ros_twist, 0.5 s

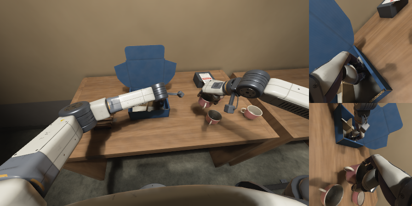R 490 -317 952, 26 -25 -93, 70 72 0, 49, tips 15 4 126, 16 91 128, 6 45 63, -11 43 56, -22 42 51. L 592 -100 840, 5 -1 -100, -98 18 -5, 0, tips 15 -36 123, 23 -50 124, 6 -49 125, -10 -41 58, -21 -40 53. Base. Camera 127 -8 1377, 65 -7 -76, -10 -99 0

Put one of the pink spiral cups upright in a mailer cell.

right_twist: {linear: {x: 0.000, y: 0.000, z: 0.000}, angular: {x: 0.00, y: 0.00, z: 0.00}}
right_gripper: {position: 0.034}
right_thumb: {thumb_x: 0.000, thumb_y: 0.000, thumb_z: 0.000}
right_index: {index_x: 0.000, index_y: 0.000, index_z: 0.000}
right_middle: {middle_x: 0.000, middle_y: 0.000, middle_z: 0.000}
right_ring: {ring_x: 0.000, ring_y: 0.000, ring_z: 0.000}
right_little: {little_x: 0.000, little_y: 0.000, little_z: 0.000}
left_twist: {linear: {x: 0.042, y: -0.005, z: 0.000}, angular: {x: 0.00, y: 0.00, z: 0.37}}
left_gripper: {position: 0.000}
left_thumb: {thumb_x: 0.000, thumb_y: 0.000, thumb_z: 0.000}
left_index: {index_x: 0.000, index_y: 0.000, index_z: 0.000}
left_middle: {middle_x: 0.000, middle_y: 0.000, middle_z: 0.000}
left_ring: {ring_x: -0.002, ring_y: -0.001, ring_z: -0.001}
left_little: {little_x: -0.001, little_y: -0.002, little_z: -0.004}
cmd_vel: {linear: {x: 0.000, y: 0.000}, angular: {z: 0.000}}
